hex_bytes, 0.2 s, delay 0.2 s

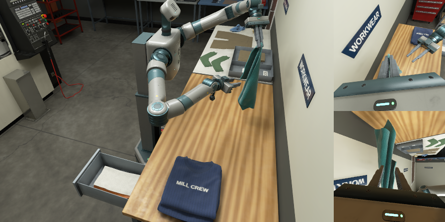R 411 736 1172, 75 29 60, -59 -13 80, 42. L 540 537 1253, 11 74 -66, -99 0 -16, 5. Base. Camera 1941, -1 63 77, 100 2 0

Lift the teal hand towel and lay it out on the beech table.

80086A8EC8307F7810B20800800800800800800F8F800800800
